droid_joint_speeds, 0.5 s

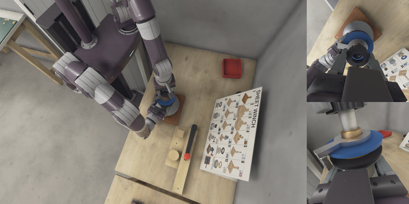R joints 6 77 31 73 -94 -86 -1, 393 0 120, 2 100 -7, 100 -2 1, 75. L joints -30 24 28 97 0 32 165, 392 -3 234, 0 0 -100, 71 70 0, 54. Torso joints 889. Base. Camera 619 -305 1033, -28 26 -92, 84 54 -11

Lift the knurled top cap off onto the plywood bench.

[0.00, 0.00, 0.00, 0.00, 0.00, 0.00, 0.00, 0.31, 0.19, -0.24, 0.03, 0.22, -0.01, -0.02, -1.65, 0.53, 0.000, 0.000, 0.000, 0.000]
